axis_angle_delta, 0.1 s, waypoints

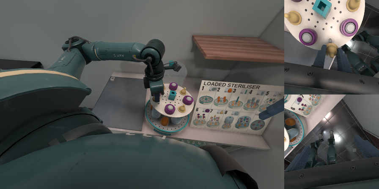R 404 -213 357, 0 0 -100, 0 -100 0, 110. L 359 159 259, 10 -13 -99, -79 -61 0, 26. Base. Head 36 49. Camera 92 46 596, 53 39 -75, 59 -80 0

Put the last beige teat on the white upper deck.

right position: 0.0 0.0 0.0
left position: 1.0 -0.7 -0.6; rotation: -0.04 -0.18 -0.98 1.5; gripper: 2.3
base: 0.0 0.0 0.0
head: -0.4 -0.2
